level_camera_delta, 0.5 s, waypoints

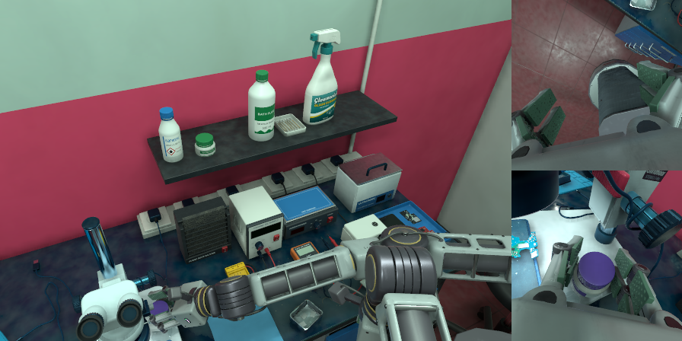R -235 821 498, -85 50 16, 18 -1 98, 52. L 192 649 308, 0 100 0, 34 0 94, 112. Camera 882, 0 62 78, 100 -1 0

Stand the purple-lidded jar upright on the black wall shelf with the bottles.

R504490499500500500485 L500500500500500500500
